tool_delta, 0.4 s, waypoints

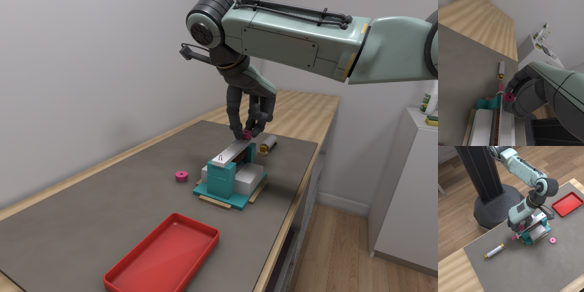R 69 208 560, 0 100 0, 76 0 65, 21, tips 20 35 148, 30 75 150, 8 75 149, -13 48 76. Camera 334, 1 41 91, 100 -2 0

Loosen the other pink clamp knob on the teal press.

R500500500500500458485t501520494i499489497m500490496r500501495
